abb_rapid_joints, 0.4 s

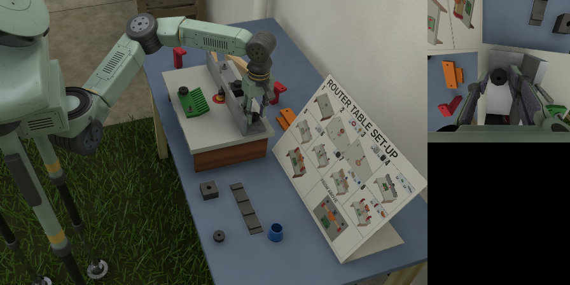R joints -48 111 86 89 69 94 41, 762 9 165, 0 0 -100, -99 -11 0, 41. Torso joints 583. Base. Camera 344 -894 1030, 21 67 -71, 96 -29 1
MoveAbsJ [-48.2,111.3,86.2,89.4,68.9,93.7,40.9], vmax, fine, tool0;
g_MoveTo 40.9;
Set_torso [582.9];
Set_base [0.0,0.0,0.0];

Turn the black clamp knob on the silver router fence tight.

MoveAbsJ [-48.1,111.1,86.1,89.2,69.1,94.0,-6.8], vmax, fine, tool0;
Set_base [0.2,0.2,0.0];
